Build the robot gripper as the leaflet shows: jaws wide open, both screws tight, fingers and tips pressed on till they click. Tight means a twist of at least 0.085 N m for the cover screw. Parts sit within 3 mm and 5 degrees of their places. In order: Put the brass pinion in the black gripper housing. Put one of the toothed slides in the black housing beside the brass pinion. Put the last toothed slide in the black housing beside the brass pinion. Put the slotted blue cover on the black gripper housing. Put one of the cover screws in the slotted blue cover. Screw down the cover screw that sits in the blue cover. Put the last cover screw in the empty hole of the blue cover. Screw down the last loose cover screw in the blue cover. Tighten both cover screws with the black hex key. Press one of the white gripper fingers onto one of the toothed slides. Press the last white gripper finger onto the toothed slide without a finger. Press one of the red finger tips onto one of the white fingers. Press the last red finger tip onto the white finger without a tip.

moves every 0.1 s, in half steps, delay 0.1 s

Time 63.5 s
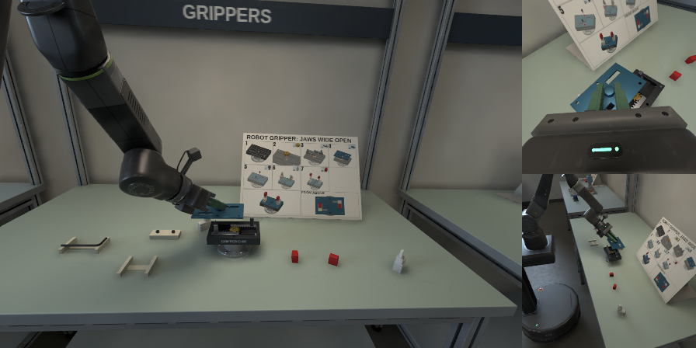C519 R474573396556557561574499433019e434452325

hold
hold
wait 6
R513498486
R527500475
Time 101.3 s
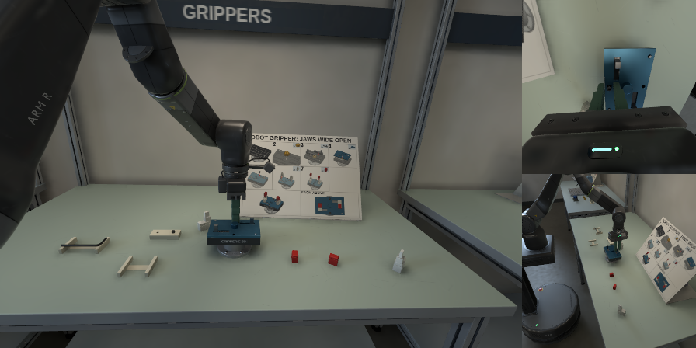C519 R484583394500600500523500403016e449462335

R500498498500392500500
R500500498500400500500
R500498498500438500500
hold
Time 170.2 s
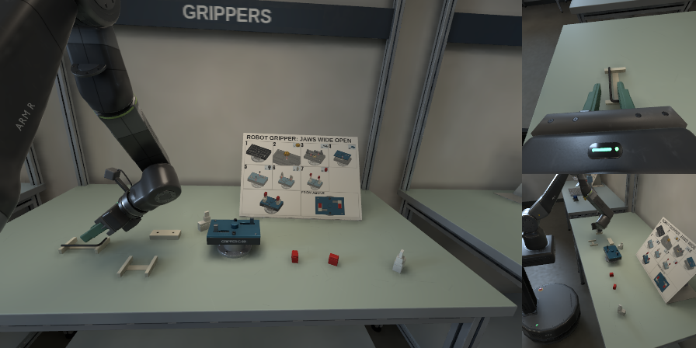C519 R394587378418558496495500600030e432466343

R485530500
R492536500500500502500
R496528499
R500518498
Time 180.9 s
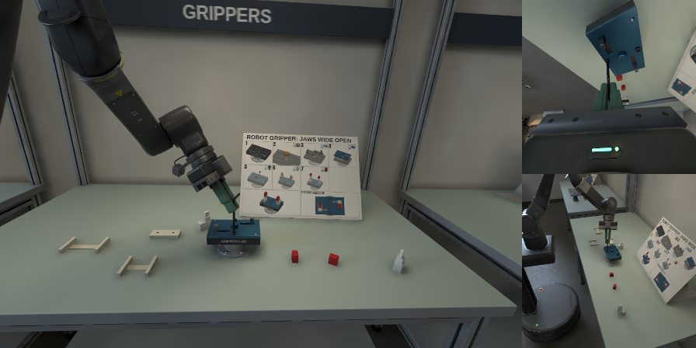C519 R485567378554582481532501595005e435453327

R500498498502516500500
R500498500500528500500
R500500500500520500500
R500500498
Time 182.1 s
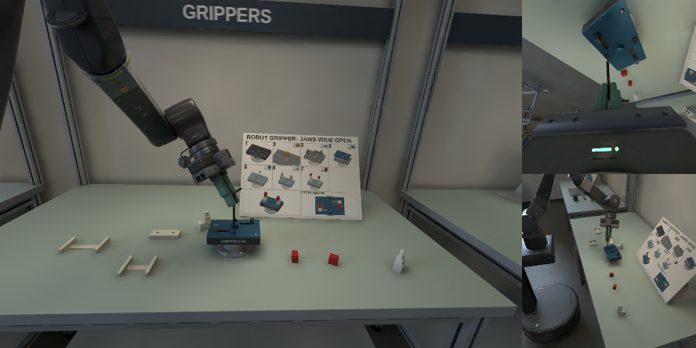C519 R485563378551582475545500589005e435453327

hold
hold
R500500498500486500500
R500500498500470500500
R499498496500464500500
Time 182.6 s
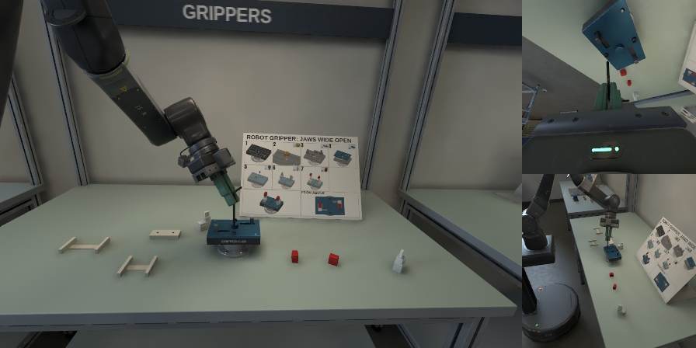C519 R485562378552582476541500591005e435453326

R499500496500464500500
R498500500500464502500
R498500499500464502500
R500500498502464500500
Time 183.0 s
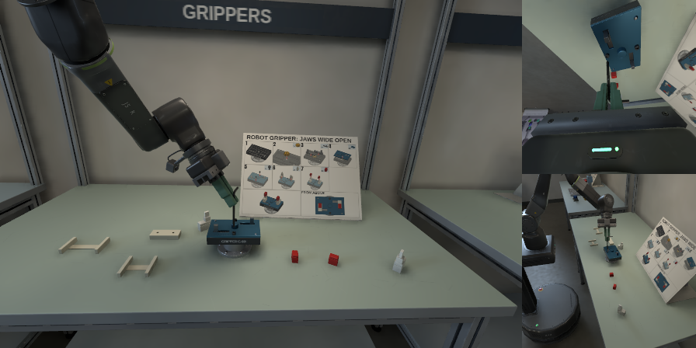C519 R485562378556583491515500599005e434449321

R501500498502462500500
R500500498500464500500
R500500498500464500500
R500500498500464500500
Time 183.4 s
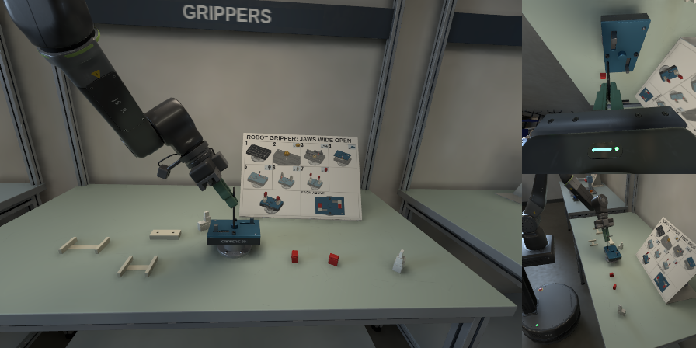C519 R485563378556583507487500599005e435446316

R500498498500464500500
R498500499500466500500
R498500499502470500500
R499500496502480501500
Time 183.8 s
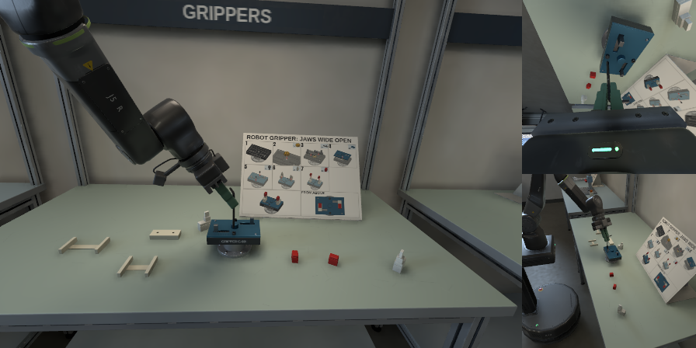C519 R485563378552583522461501592005e437444311

R499498496500490502500
hold
hold
hold
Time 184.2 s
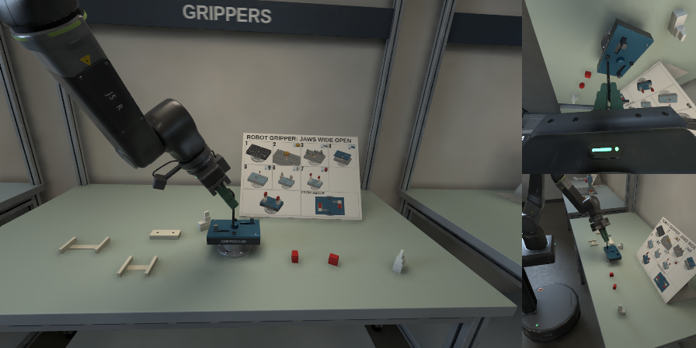C519 R485563378549583527452500588005e438443309

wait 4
R500500500
R502500500500498498500
R502500500
R500502500
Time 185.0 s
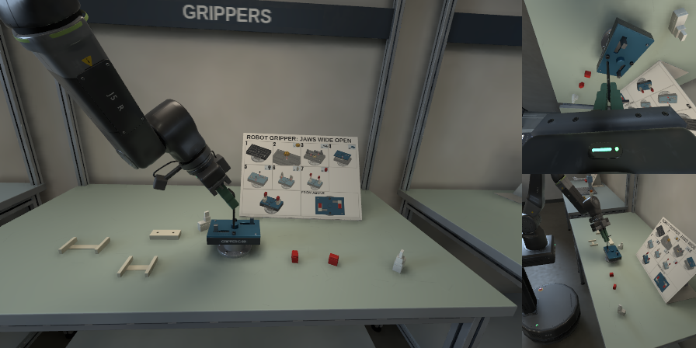C519 R485563378550582527451500587005e438443309

R500504500
R500506498
R500506498
R498506499
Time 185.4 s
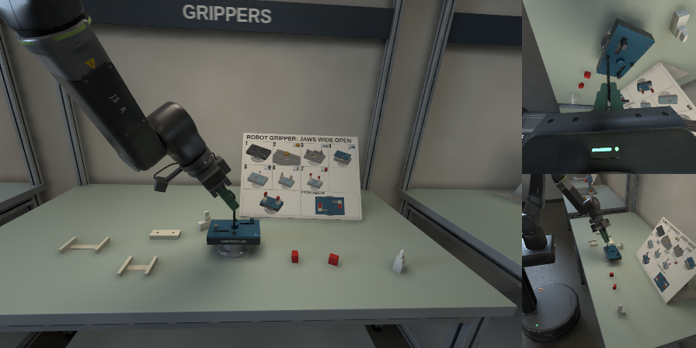C519 R485564378550582527451500587005e439444310

R498508499
R500508498
R500508498
R500506498
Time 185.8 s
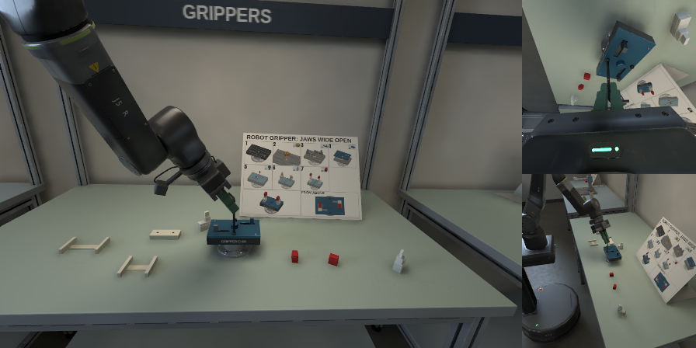C519 R485566378549582527451500587005e439444311

R500504498
hold
hold
R501504498500516502500
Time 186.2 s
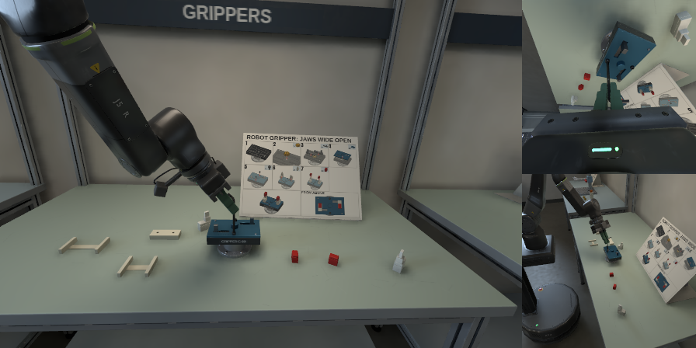C519 R485567378550582528451500587005e439445312

R501504498500530502500
R500506498500522500500
hold
hold
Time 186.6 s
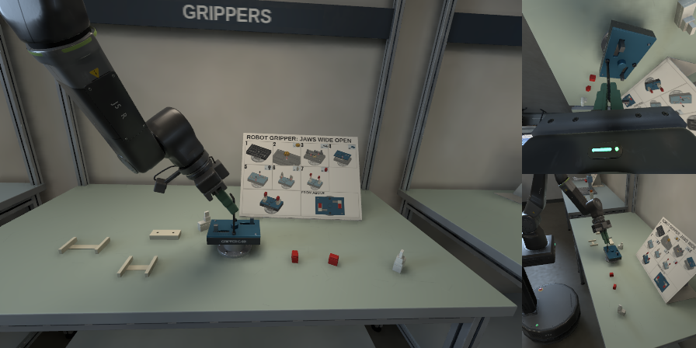C519 R485567378553582521464500593005e438446314

hold
R500502500498514500500
R500500500498528500500
R500500498500532500500
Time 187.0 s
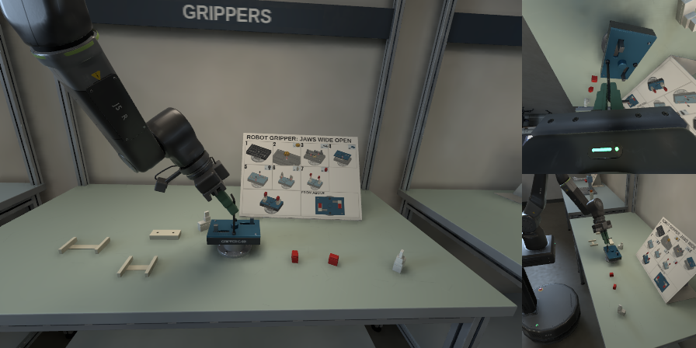C519 R485567378554583516471500596005e437446315

R500500498502534500500
R500500498500534500500
R500500498500532500500
R500500498500532500500
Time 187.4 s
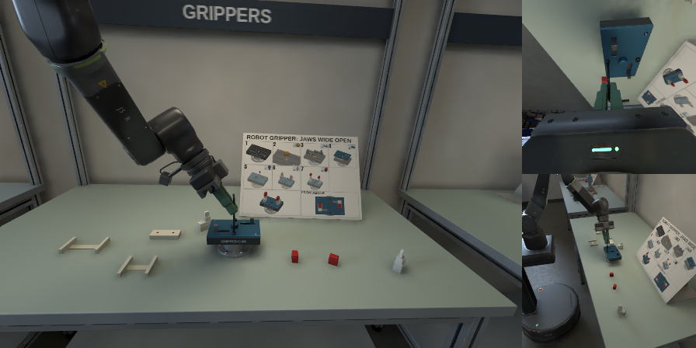C519 R485567378556583502496501600005e435449320

R500500498502534500500
R500500498502534500500
R500500498500532500500
R500500498500534502500
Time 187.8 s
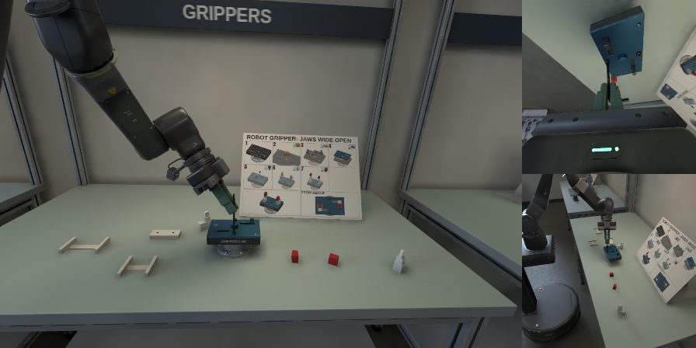C519 R485567378556582488521500598005e435452325

R500500498502534501500
R500500498502534500500
R500500498500534500500
R500500498500534502500
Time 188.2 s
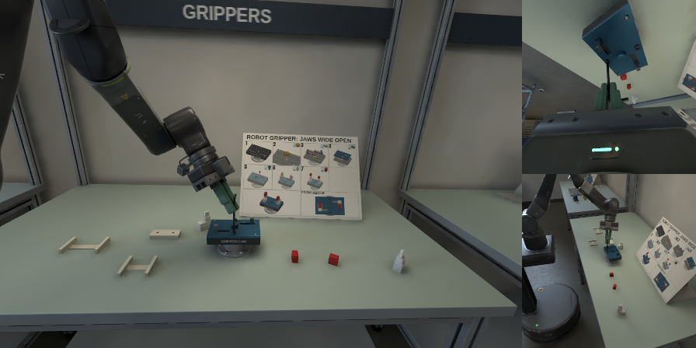C519 R485567378551582474545500590005e435455330

R500500498502532501500
R498500499500520502500
hold
R499502496499504502500
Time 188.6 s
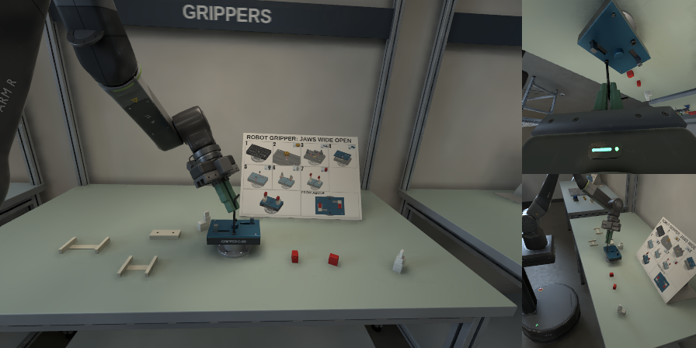C519 R485567378546582467559499581005e436457333

hold
hold
R499504496499486502500
R499504496499474502500
R499504496499480502500
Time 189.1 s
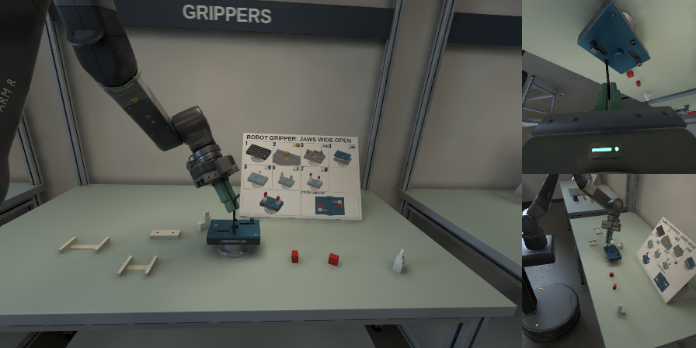C519 R485567378548582469556499583005e436457332

hold
hold
R503494497
R503484495
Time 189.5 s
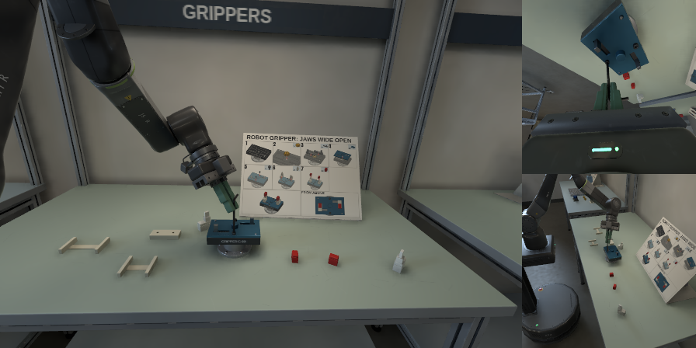C519 R485567378549582472549500587005e436456331

R501478496
R501482498
R500490500
hold
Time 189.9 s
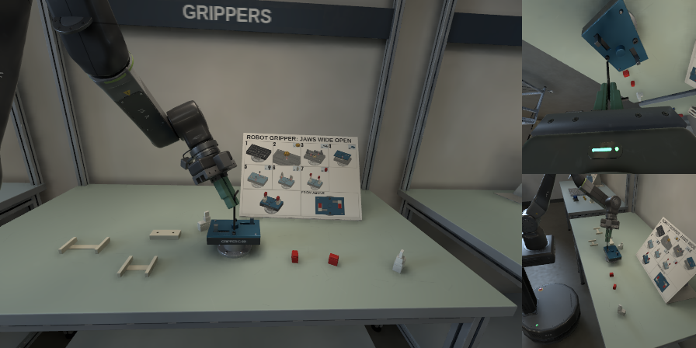C519 R485564378549583472549500587005e436454329

hold
hold
R500488498
R500478498500498500500
R500470500500488500500
